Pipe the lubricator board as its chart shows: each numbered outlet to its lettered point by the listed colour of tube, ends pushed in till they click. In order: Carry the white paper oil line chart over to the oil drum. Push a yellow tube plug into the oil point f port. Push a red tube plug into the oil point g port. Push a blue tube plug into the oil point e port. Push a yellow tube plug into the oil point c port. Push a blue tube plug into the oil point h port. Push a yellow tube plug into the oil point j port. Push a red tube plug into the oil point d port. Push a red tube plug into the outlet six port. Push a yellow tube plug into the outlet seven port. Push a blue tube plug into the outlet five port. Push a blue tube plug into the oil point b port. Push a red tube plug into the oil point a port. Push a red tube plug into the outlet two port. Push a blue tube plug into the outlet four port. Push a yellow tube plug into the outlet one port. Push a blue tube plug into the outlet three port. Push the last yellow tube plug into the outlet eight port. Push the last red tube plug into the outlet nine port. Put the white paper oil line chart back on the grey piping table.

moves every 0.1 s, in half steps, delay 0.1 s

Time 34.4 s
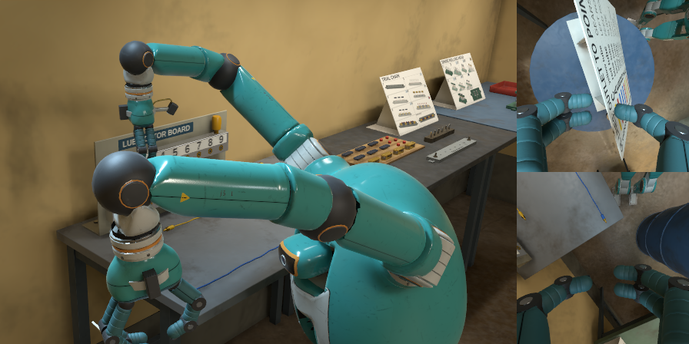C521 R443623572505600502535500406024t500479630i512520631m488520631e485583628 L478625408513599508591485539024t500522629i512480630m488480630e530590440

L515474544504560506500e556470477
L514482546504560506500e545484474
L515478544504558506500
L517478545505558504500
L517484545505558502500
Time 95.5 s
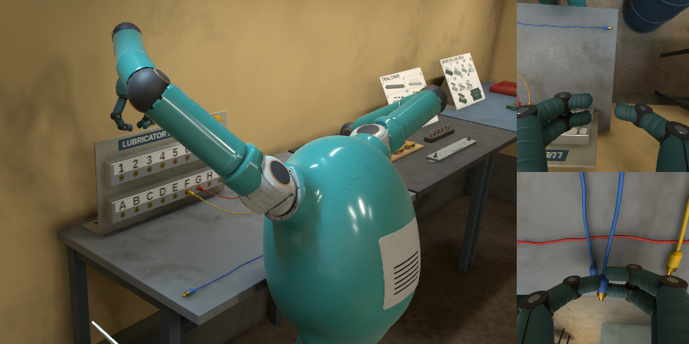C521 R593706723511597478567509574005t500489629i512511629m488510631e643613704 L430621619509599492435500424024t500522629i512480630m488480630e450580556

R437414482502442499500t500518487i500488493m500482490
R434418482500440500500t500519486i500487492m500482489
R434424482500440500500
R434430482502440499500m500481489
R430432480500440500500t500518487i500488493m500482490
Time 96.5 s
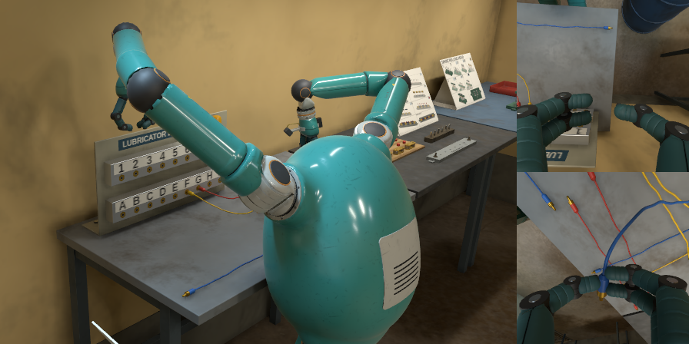C521 R554668713523597503462506592005t500489630i512510630m488510631e617606718 L429621619509599492435500424024t500522629i512480630m488480630e450580556

R407478472503442500500
R401488472503442500500e398474507
R396494471503442500500
R394504469503442500500
R396514468501442502500t500516489i500489494m500484491
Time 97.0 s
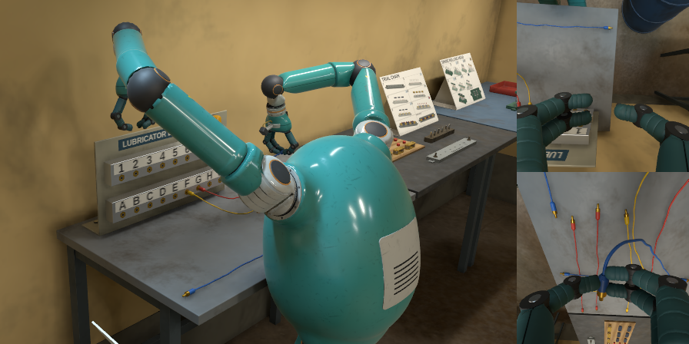C521 R524663705518597518416505554005t500489630i512510630m488510631e583599721 L429621619509599492435500424024t500522629i512480630m488480630e450580556

R397520470502442503500t500515490i500490495
R400528470502442503500t500517488i500489493m500483490
R403534470502442503500t500519486i500487492m500482489e420516483
R403540470501440504500t500519485i500486491m500481488e426520481
R406548471501440504500e432528483
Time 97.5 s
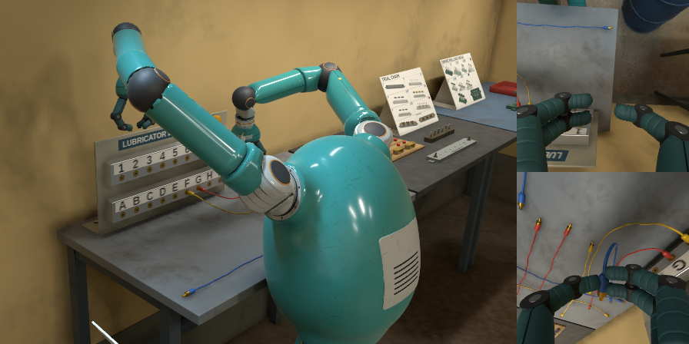C521 R499670697505596526400504506004t500489630i512510630m488510631e562602718 L429621619509599492435500424024t500522629i512480630m488480630e450580556

R410554473500440503500e438536484
R412560476498440504500e444542485
R415562476498442504500
R419570478497444502500
R420570483498446504500
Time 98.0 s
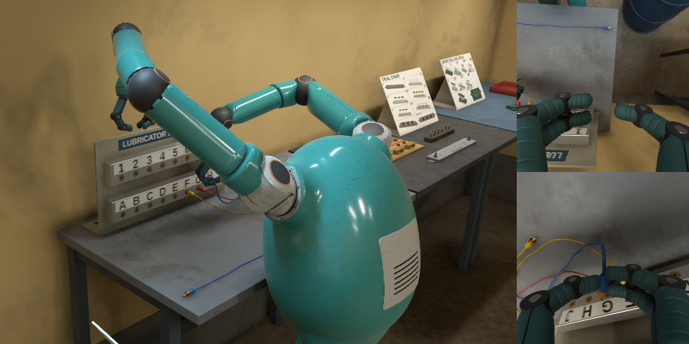C521 R471688689488597522415502448004t500489630i512510630m488510631e542616712 L429621619509599492435500424024t500522629i512480630m488480630e450580556

R420574490500450503500
R429572498500460503500
R457546502498478501500
R486516505
R500500503500500503500t500518486i500488492m500482489
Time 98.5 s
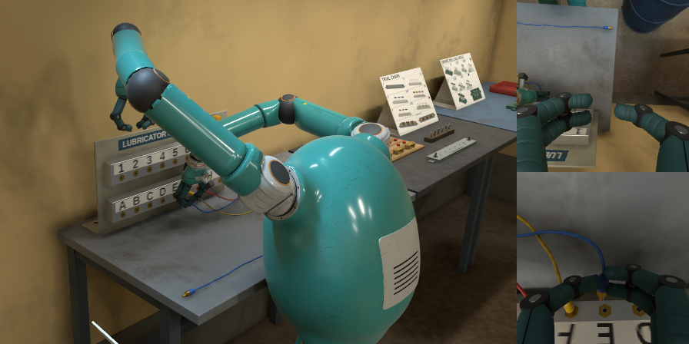C521 R456702688482597517434501425004t500489630i512510630m488510631e533627707 L429621619509599492435500424024t500522629i512480630m488480630e450580556

Rt500515489i500490494m500484491
R501500502t500514490i500491495m500485492
hold
hold
hold
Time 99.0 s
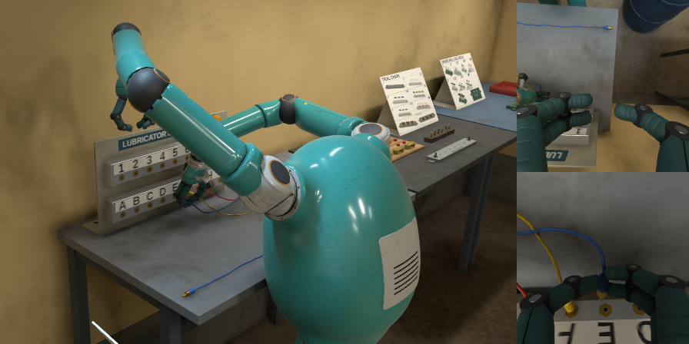C521 R457702688481597517434500425004t500489630i512510630m488510631e534627708 L429621619509599492435500424024t500522629i512480630m488480630e450580556

hold
R488504511499486498500
R477506522498474497500e495506496
R477504522498480497500
R480500517499492498500
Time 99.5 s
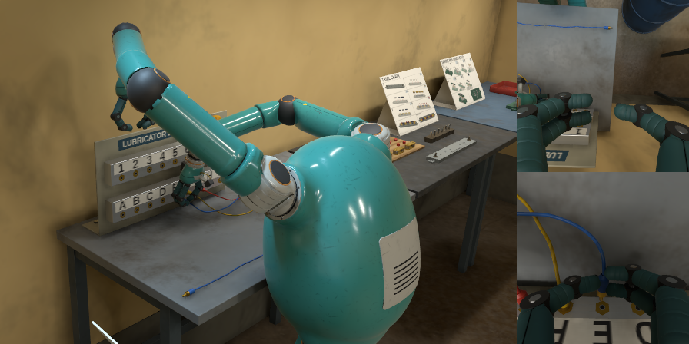C521 R453703692481597513443500418004t500489630i512510630m488510631e533628707 L429621619509599492435500424024t500522629i512480630m488480630e450580556

R484500512
R487502510
R488500511
R488500511
R490498510t500515489i500490494m500484491
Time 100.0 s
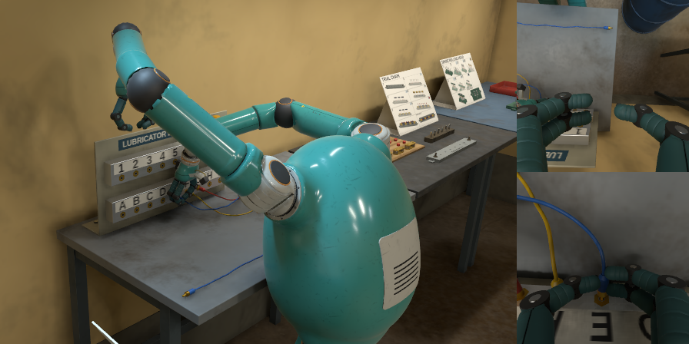C521 R450703694482598512444500417004t500489630i512510630m488510631e531630706 L429621619509599492435500424024t500522629i512480630m488480630e450580556

R493498508501500502500t500517488i500488493m500483490
Rt500519486i500487492m500481489
Rt500519485i500486491m500480488
R495498506
R490496510
R486496515
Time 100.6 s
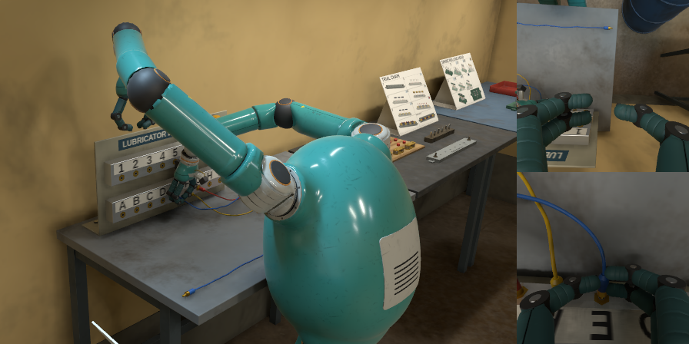C521 R450703694482598512445500417004t500489630i512510630m488510631e531630705 L430621618509599492435500424024t500522629i512480630m488480630e450580556

R482494519
R478494521
R480494520
R486496515
hold
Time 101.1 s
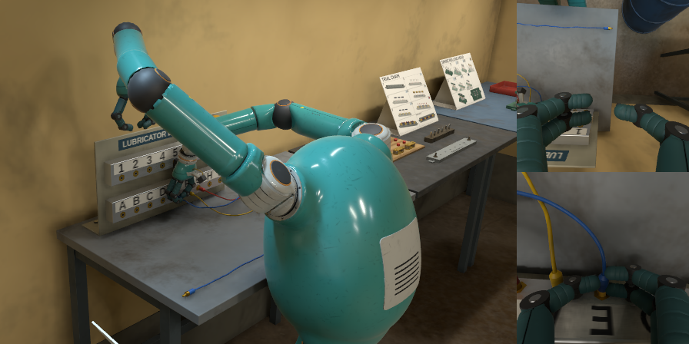C521 R448703695482598512445500417004t500489630i512510630m488510632e530631704 L430621618509599492435500424024t500522629i512480630m488480630e450580556

hold
hold
hold
hold
hold
